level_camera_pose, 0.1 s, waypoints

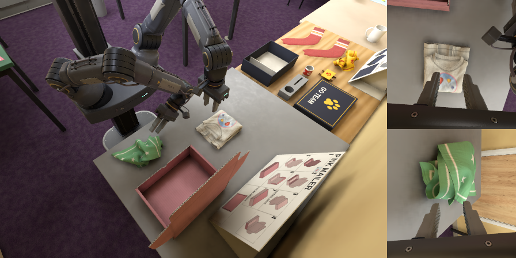R -159 772 502, -59 58 -56, -42 -82 -39, 35. L 77 611 512, 0 100 0, -68 0 73, 35. Base. Camera 832, 1 83 55, 100 -2 0
R460693376441558444458418461035 L519653378500600500432500573035 B500500500

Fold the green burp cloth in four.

R458695374441558444458418460035 B500501500
